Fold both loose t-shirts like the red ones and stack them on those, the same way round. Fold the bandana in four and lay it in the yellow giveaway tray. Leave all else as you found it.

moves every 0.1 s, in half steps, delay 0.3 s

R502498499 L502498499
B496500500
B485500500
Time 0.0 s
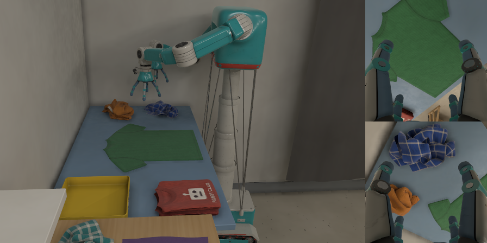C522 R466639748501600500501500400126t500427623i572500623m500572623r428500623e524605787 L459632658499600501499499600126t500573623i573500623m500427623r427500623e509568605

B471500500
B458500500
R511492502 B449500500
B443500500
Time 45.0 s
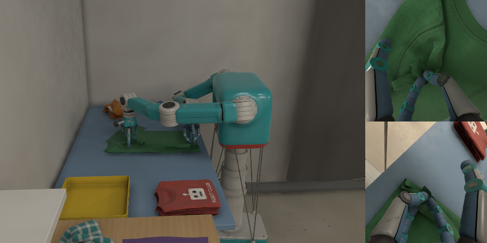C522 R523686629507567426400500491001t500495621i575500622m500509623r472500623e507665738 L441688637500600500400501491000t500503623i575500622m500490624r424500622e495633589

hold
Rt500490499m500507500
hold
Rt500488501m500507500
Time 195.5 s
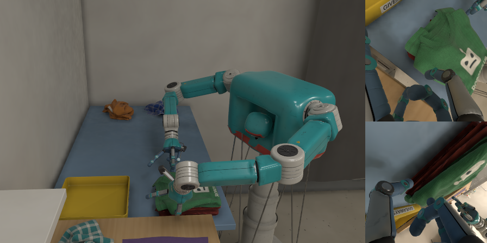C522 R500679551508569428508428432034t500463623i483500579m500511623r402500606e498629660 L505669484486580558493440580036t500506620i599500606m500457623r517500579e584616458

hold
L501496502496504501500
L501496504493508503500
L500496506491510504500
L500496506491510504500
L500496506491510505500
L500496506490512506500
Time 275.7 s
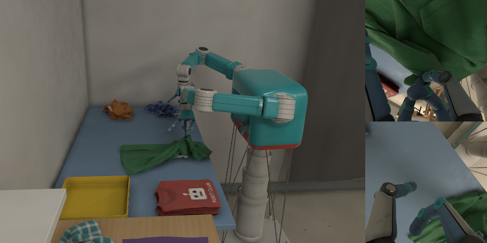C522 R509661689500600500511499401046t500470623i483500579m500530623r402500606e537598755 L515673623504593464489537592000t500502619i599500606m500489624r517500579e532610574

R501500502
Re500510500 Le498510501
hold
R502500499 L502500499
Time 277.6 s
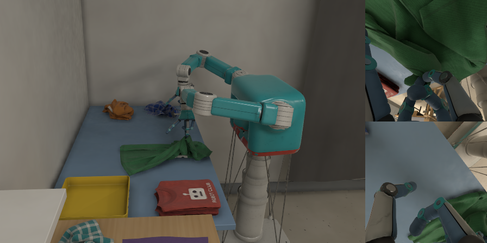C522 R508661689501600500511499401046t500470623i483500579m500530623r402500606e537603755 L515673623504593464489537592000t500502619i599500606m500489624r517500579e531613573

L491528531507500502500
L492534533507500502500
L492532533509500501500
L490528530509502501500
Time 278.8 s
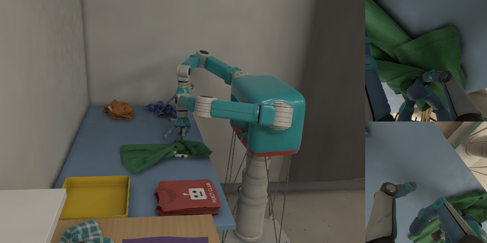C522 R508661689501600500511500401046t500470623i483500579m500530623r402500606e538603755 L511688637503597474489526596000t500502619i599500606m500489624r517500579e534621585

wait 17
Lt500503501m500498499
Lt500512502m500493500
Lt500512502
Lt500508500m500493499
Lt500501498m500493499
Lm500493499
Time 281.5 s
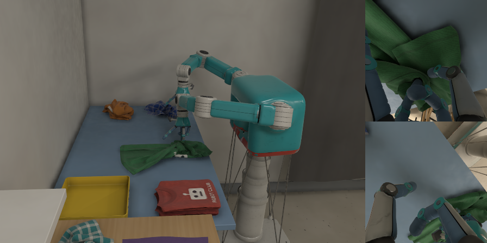C522 R508661689501600500511499401046t500470623i483500579m500530623r402500606e538603755 L511688637503597474489526596020t500512619i599500606m500479622r517500579e534621585

Lt500501501
hold
hold
hold
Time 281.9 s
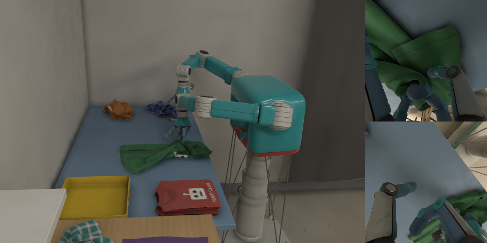C522 R508661689501600500511499401046t500470623i483500579m500530623r402500606e538603755 L511688637503597474489526596029t500512620i599500606m500470623r517500579e534621585

L502486499
L502476499504500500500
L501468497507500502500
R501498497 L500464496507500502500
R500502489501498502500 L502460493509500501500
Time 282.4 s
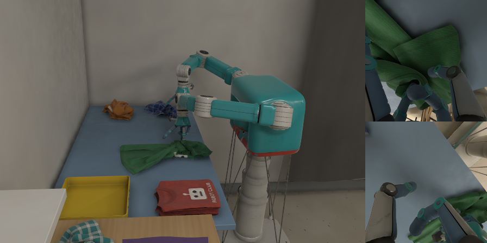C522 R508661689501600500511499401046t500470623i483500579m500530623r402500606e538603755 L511685637503597475489525596031t500513620i599500606m500469623r517500579e533619584

R496508478501496502500 L502462489509500501500
R493512466500494500500 L504464481509500501500
R490516459500492500500 L505466474511500500500
R488518453500490500500 L508468460511500502500
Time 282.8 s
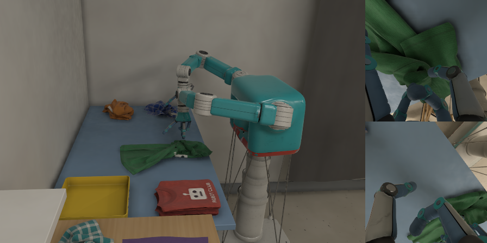C522 R508662687500600500512500401046t500470623i483500579m500530623r402500606e537603754 L511679636502598481489519597031t500513620i599500606m500469623r517500579e532616580

R489520449500490500500 L509470447511500502500
R489520449501490502500 L512474437511500500500
R489520451501490502500 L513476433511500500500
R490520452500490500500 L512482431509500501500
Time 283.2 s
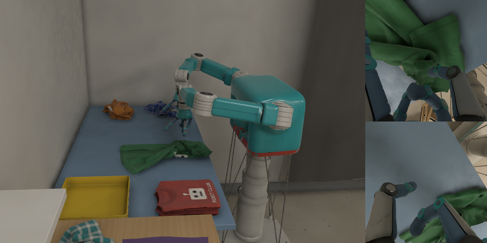C522 R505666678500600500518500402046t500470623i483500579m500530623r402500606e530606747 L512672629501599489489511599031t500513620i599500606m500469623r517500579e531612569

R490518457500492500500e477508462 L513484433509500501500
R491514465498494501500 L514488441506500500500
R495508472499494503500 L511492451504500500500
R499504486 L506496472
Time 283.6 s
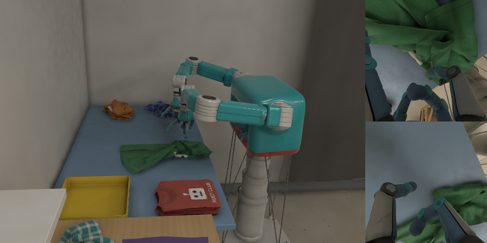C522 R502672666500600500526500403046t500470623i483500579m500530623r402500606e521610736 L514668613500600497489503599031t500513620i599500606m500469623r517500579e533610545

hold
R501496502500500500500 L503496501
hold
L501498502
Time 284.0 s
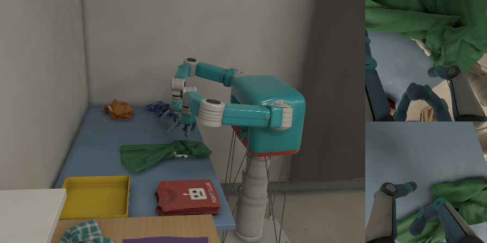C522 R501673662499600500529500404046t500470623i483500579m500530623r402500606e519611732 L515667606500600500489500599031t500513620i599500606m500469623r517500579e535609537

L498506507
L497516514
L495526519502498499500
R502498499 L492534524
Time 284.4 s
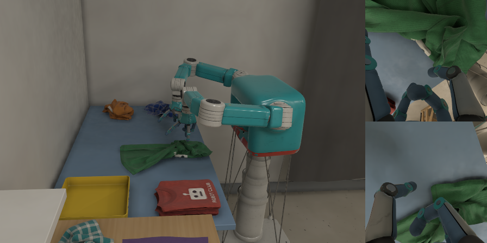C522 R501673663500600500529500404046t500470623i483500579m500530623r402500606e519611732 L515668607500600499489501599031t500513620i599500606m500469623r517500579e535610538

L493538526
L492542524
L493544522
L493546522
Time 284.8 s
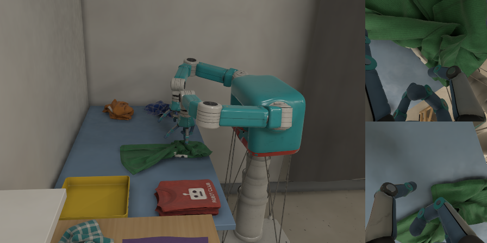C522 R501673662500600500529500404046t500470623i483500579m500530623r402500606e519611732 L513675612501600500488500599031t500513620i599500606m500469623r517500579e533614543

L494542517
L496538512
L500534506
L501526504
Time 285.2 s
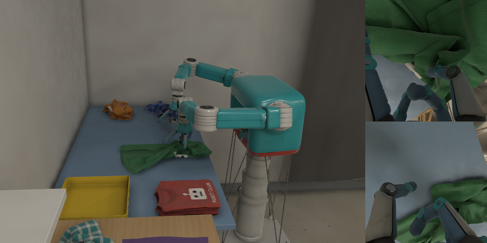C522 R501673662500600500529500404046t500470623i483500579m500530623r402500606e519611732 L512684616501600500488500599031t500513620i599500606m500469623r517500579e532619547

L503514501
hold
hold
hold
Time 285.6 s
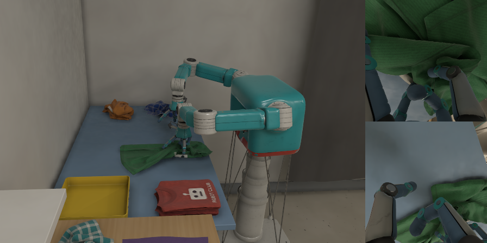C522 R501673662500600500529500404046t500470623i483500579m500530623r402500606e519611732 L511691617501600500488500599031t500513620i599500606m500469623r517500579e532624550

hold
hold
Lt500487498m500507502
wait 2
Lt500497500m500509500
Lt500499500m500510499
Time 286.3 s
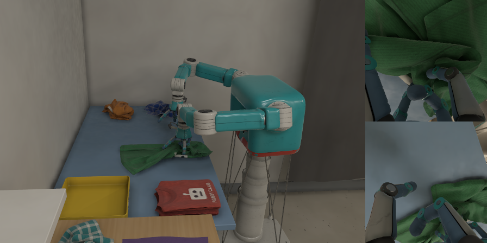C522 R501673662500600500529500404046t500470623i483500579m500530623r402500606e519611732 L511691617500600500488500599018t500504619i599500606m500472625r517500579e532624549

Lm500511498
Lt500499499m500511497
Lm500511497
Lm500511496
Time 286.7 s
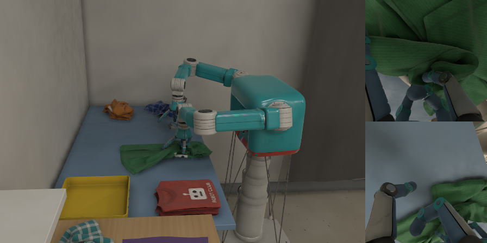C522 R501673662500600500529500404046t500470623i483500579m500530623r402500606e519611732 L511691617500600500488500599006t500501619i599500606m500481625r517500579e532624549

Lm500511496
Lm500512495
Lm500511495
Rm500492500
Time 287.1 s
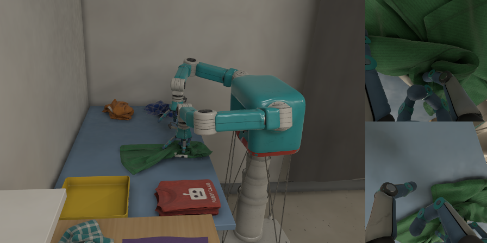C522 R501673662500600500529500404046t500470623i483500579m500530623r402500606e519611732 L511691617500600500488500599000t500502620i599500606m500489624r517500579e532624549

Rm500493502
Rm500493501
Rm500493501
Rm500492500
Rm500491499
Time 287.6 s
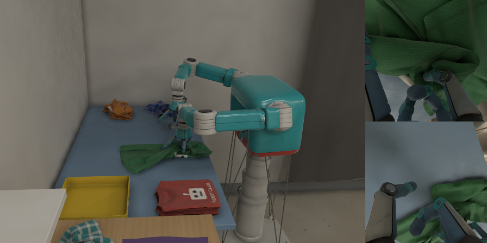C522 R501673662500600500529500404041t500470623i483500579m500525625r402500606e519611732 L511691617500600500488500599000t500503620i599500606m500489624r517500579e532624549

Rm500490498
hold
hold
hold
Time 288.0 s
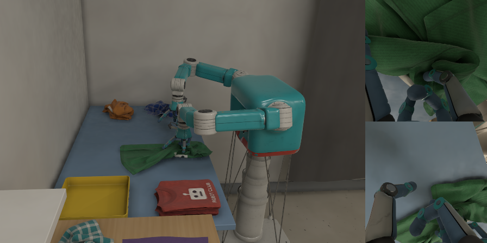C522 R501673662500600500529500404031t500470623i483500579m500514624r402500606e519611732 L511691617500600500488500599000t500503620i599500606m500489624r517500579e532624549

R504500494500502500500 L501484497
R506504487500504500500 L503468490
R506506483500504500500 L505458485
R507510480500506500500 L505456481
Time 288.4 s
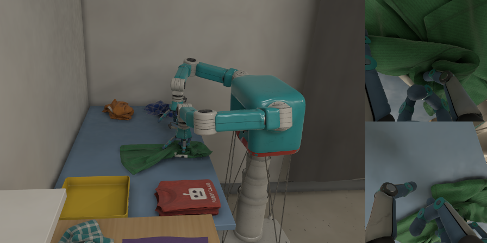C522 R502674662500600500528500404026t500470623i483500579m500510623r402500606e519611732 L511690617500600500488500599000t500503620i599500606m500489624r517500579e532624549

R508512477500506500500 L505454474
R511514474500506500500 L508456465
R511516472500506500500 L510460453
R510518475500506500500 L512464444
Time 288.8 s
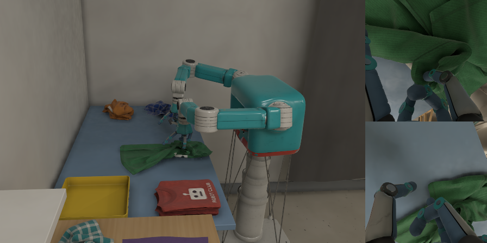C522 R503676658500600500524500403026t500470623i483500579m500510623r402500606e517613728 L512681613500600500488500599000t500503620i599500606m500490624r517500579e533618544

R510520475500506500500 L515470438
R510522477500506500500 L516480436
R509522479 L515490438
R507520480498504501500 L514498443
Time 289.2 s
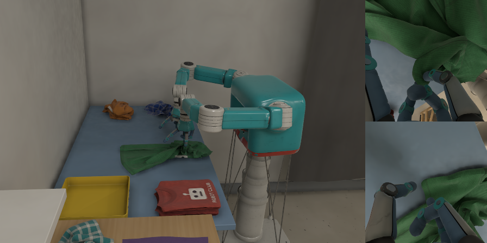C522 R504681652500600500520500402026t500470623i483500579m500510623r402500606e515616722 L514674601500600500488500599000t500503620i599500606m500490624r517500579e537614533

R508518482 L515504449
R508518486500502500500 L514508454
R506516489 L513510461
R505512492 L509510469
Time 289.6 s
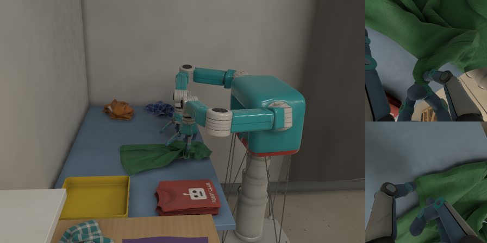C522 R506686648500600500517500401026t500470623i483500579m500510623r402500606e514619718 L517674588500600500488500599000t500503620i599500606m500490624r517500579e543613521

R505506496 L506504483
hold
hold
hold
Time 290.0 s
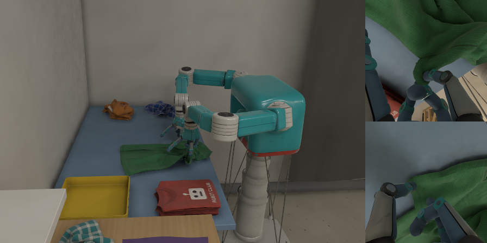C522 R507689646500600500517500401026t500470623i483500579m500510623r402500606e513621716 L519676582500600500488500599000t500503620i599500606m500490624r517500579e546614516

L500498500
hold
R500496500
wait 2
R502496499
hold
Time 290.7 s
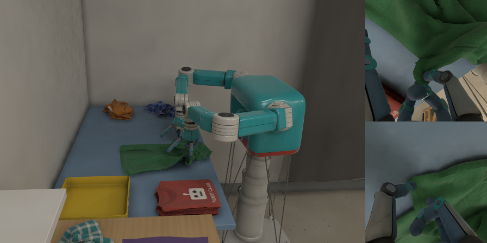C522 R507689646500600500517500401026t500470623i483500579m500510623r402500606e513621716 L519676582500600500488500599000t500503620i599500606m500490624r517500579e546614516

hold
R502504499500502500500
R503512497
R504520494
R502522495
R502520499
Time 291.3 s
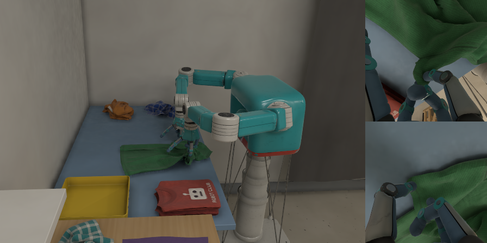C522 R507690645500600500516500401026t500470623i483500579m500510623r402500606e513621716 L519676582500600500488500599000t500503620i599500606m500490624r517500579e546614516

R503516501
R503510501
hold
hold
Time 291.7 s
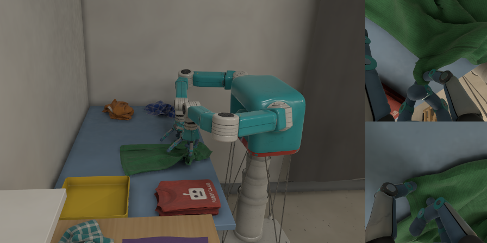C522 R507695645500600500516500401026t500470623i483500579m500510623r402500606e513625715 L519676582500600500488500599000t500503620i599500606m500490624r517500579e546614516

hold
Rt500511502m500493497
Rt500510502
Rt500512501
R502502499t500515498
Rt500517496
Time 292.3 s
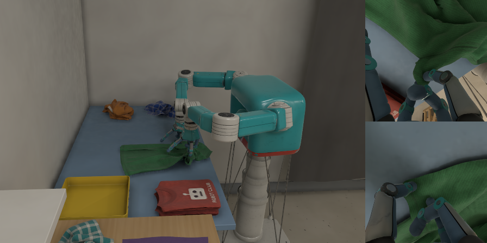C522 R507695645500600500516500401018t500475624i483500579m500507622r402500606e513625715 L519676582500600500488500599000t500503620i599500606m500490624r517500579e546614516

Rt500514495
Rt500510495
Rt500510494
hold
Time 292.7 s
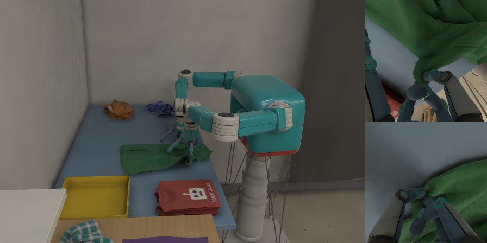C522 R507695645500600500516501401000t500490623i483500579m500503620r402500606e513625715 L519676582500600500488500599000t500503620i599500606m500490624r517500579e546614516

hold
hold
hold
R504486505
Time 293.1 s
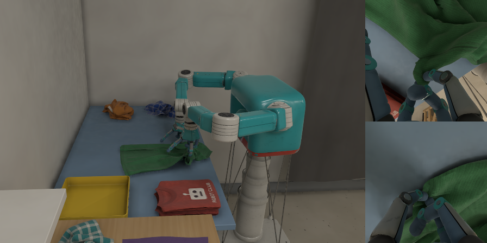C522 R507695645500600500516500401000t500496621i483500579m500507622r402500606e513625715 L519676582500600500488500599000t500503620i599500606m500490624r517500579e546614516

R505474509e501482508
R508466514e503476518
R510466520e504476522
R509470522
R506476521
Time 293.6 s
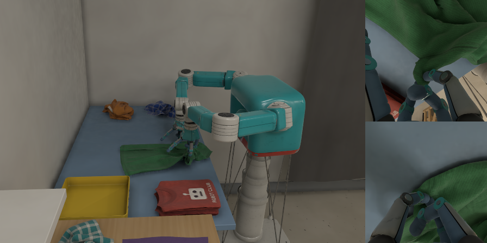C522 R508692646500600500516500401000t500498619i483500579m500507622r402500606e513622717 L519676582500600500488500599000t500503620i599500606m500490624r517500579e546614516

R505486513
hold
hold
hold
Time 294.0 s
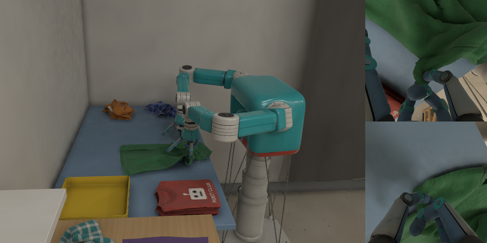C522 R509687650500600500516500401000t500498619i483500579m500508622r402500606e515619721 L519676582500600500488500599000t500503620i599500606m500490624r517500579e546614516

hold
R507494484500502500500
R511490468500504500500
R516490453498504501500
R519492450498504501500
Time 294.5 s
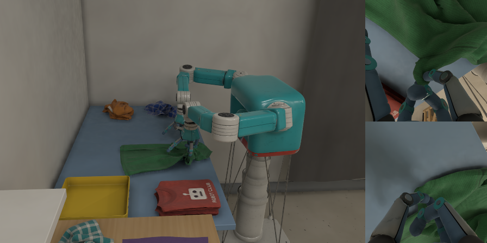C522 R509687650500600500516500401000t500498619i483500579m500508622r402500606e515619721 L519676582500600500488500599000t500503620i599500606m500490624r517500579e546614516

R522496451500504500500
R522504453
R520522462500502500500
R516538475
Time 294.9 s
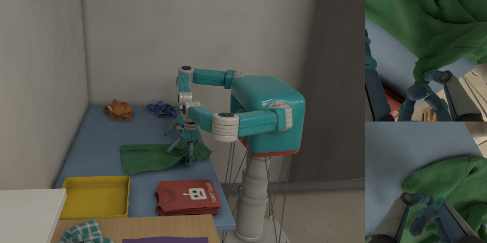C522 R512685641500600499513499401000t500498619i483500579m500508622r402500606e513619713 L519676582500600500488500599000t500503620i599500606m500490624r517500579e546614516

R510540487
R505534496
R501518502
R503504501
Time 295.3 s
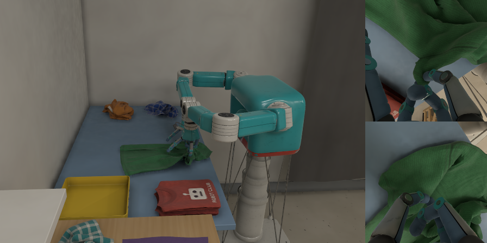C522 R516691633500600500511500401000t500498619i483500579m500508622r402500606e512625703 L519676582500600500488500599000t500503620i599500606m500490624r517500579e546614516

hold
hold
L506498487
L511498474
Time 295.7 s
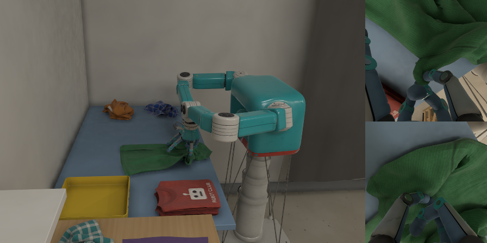C522 R516695633500600500511500401000t500498619i483500579m500508622r402500606e512626703 L519676582500600500488500599000t500503620i599500606m500490624r517500579e546614516

L516498464
L520498458
L522498453500502500500
L523500448e542492460
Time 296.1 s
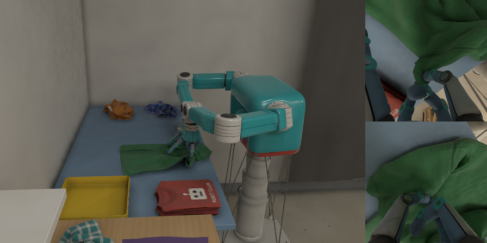C522 R516695632500600499511499401000t500498619i483500579m500507622r402500606e512626703 L520676578500600500488500599000t500503620i599500606m500490624r517500579e548614513

L522504446e545488461
L523508448
L520510453
L517514457
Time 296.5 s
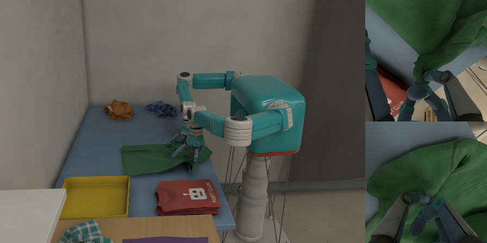C522 R516695633500600499511499401000t500498619i483500579m500507622r402500606e512626703 L525677566500600500489500599000t500503620i599500606m500490623r517500579e559612503

L516514464
L513512472
L507504484
hold
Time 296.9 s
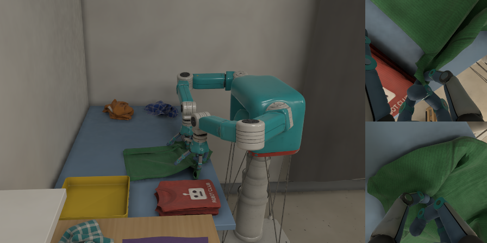C522 R516695632500600499511499401000t500498619i483500579m500507622r402500606e512626703 L529680556500600500489500599000t500503620i599500606m500490623r517500579e567613497

hold
hold
hold
hold
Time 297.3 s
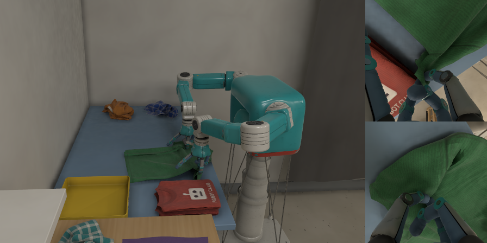C522 R516695632500600499511499401000t500499619i483500579m500508622r402500606e512626703 L529681554500600500489500599000t500503620i599500606m500490623r517500579e569613496

hold
Lt500503500m500493500
hold
L503498501m500493500
Lm500493499
Lm500493499
Lm500492500
Lm500490501
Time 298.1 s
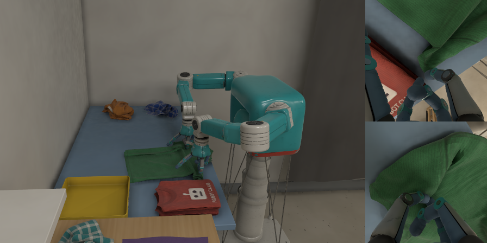C522 R516695632500600499511499401000t500498619i483500579m500508622r402500606e512626703 L530681554500600500489500599009t500506620i599500606m500484623r517500579e568613496

Lm500489501
Lm500489500
Lm500492500
hold
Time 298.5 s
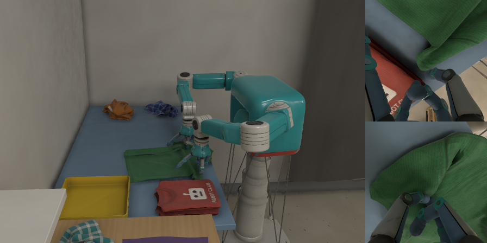C522 R516695632500600499511499401000t500498619i483500579m500508622r402500606e512626703 L530681555500600500489500599018t500506620i599500606m500475623r517500579e568613496

hold
hold
hold
hold
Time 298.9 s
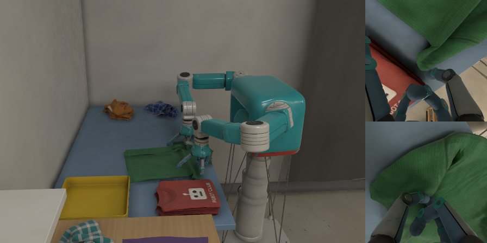C522 R516695632500600499511499401000t500498619i483500579m500508622r402500606e512626703 L530681555500600500489500599027t500506620i599500606m500466623r517500579e568613496

hold
R501484502e500486500 L497484497
R499466503e500476504 L492470495
R498454501e499468503 L485460495
R498452501e500472504 L483462496
R496456500 L477468496500498500500
R490464497 L471478496
